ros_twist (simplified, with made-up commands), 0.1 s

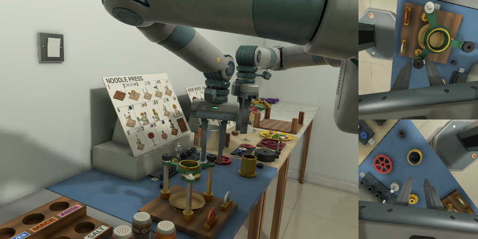R 414 -222 190, 0 0 -100, -61 79 0, 32. L 427 33 156, 0 0 -100, 96 29 0, 36. Base. Camera 151 808 449, 44 -87 -22, -89 -46 5

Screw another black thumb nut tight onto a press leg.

right_twist: {linear: {x: 0.000, y: 0.000, z: 0.000}, angular: {x: 0.00, y: 0.00, z: 0.00}}
right_gripper: {position: 0.032}
left_twist: {linear: {x: 0.003, y: -0.002, z: 0.008}, angular: {x: -0.01, y: 0.01, z: 1.93}}
left_gripper: {position: 0.036}
cmd_vel: {linear: {x: 0.000, y: 0.000}, angular: {z: 0.00}}
